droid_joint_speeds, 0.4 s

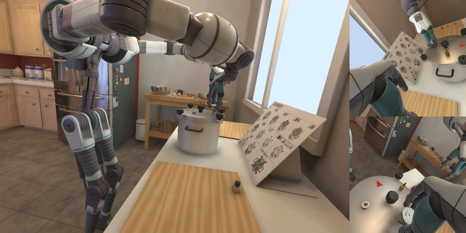R joints 99 35 -98 82 127 -68 -73, 687 -66 1089, 0 0 -100, -35 94 0, 47, tips 21 24 153, 34 91 155, 9 92 154. L joints 116 59 -113 101 108 -45 -18, 691 253 1150, -1 0 -100, -62 78 0, 37, tips 21 -19 154, 21 -97 155, 9 -55 93. Torso joints 561. Base. Camera 646 -895 1213, -18 96 -24, 98 20 8

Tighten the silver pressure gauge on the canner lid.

[-0.03, -0.48, 0.02, -0.57, -0.05, -1.19, -1.62, 0.60, 0.000, 0.000, 0.000, 0.000, 0.000, 0.000, 0.000, 0.000, 0.000, 0.00, 0.00, 0.00, 0.01, -0.01, 0.00, 0.01, 0.69, 0.000, 0.000, 0.000, 0.000, 0.000, 0.000, 0.000, 0.000, 0.000, 0.000, 0.000, 0.000, 0.000]
